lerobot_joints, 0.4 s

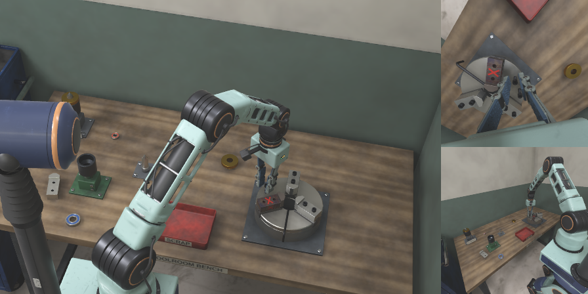R joints 30 44 2 87 -2 49 7, 527 -265 121, 0 0 -100, 56 83 0, 22. Torso joints 397. Base. Camera -752 -324 1592, 68 11 -72, 18 -98 3
{"j1.pos": 29.7, "j2.pos": 44.3, "j3.pos": 2.3, "j4.pos": 86.8, "j5.pos": -2.1, "j6.pos": 48.7, "j7.pos": 7.2, "grip.pos": 16, "t1.pos": 396.5, "forward.pos": 0.0, "left.pos": 0.0, "turn_left.pos": 0.0}

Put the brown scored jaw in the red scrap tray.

{"j1.pos": 25.8, "j2.pos": 37.8, "j3.pos": -1.5, "j4.pos": 94.1, "j5.pos": -3.8, "j6.pos": 42.4, "j7.pos": 14.5, "grip.pos": 38, "t1.pos": 396.5, "forward.pos": -0.1, "left.pos": -0.1, "turn_left.pos": 0.0}
